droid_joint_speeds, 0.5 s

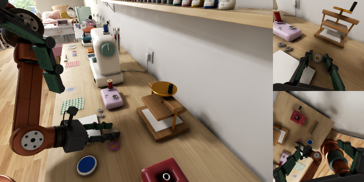R joints 99 6 -100 46 -66 74 -125, 561 173 345, 0 0 -100, 0 -100 0, 138. L joints 30 37 -87 74 -1 -90 -36, 506 430 27, 41 76 -50, 88 -47 -1, 48. Torso joints 590. Camera 764 120 475, -34 76 -56, 92 40 -2

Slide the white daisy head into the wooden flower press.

[0.00, 0.00, 0.00, 0.00, 0.00, 0.00, 0.00, 0.00, 0.00, -0.01, -0.01, -0.02, -0.01, 0.00, 0.02, 0.74, 0.000]
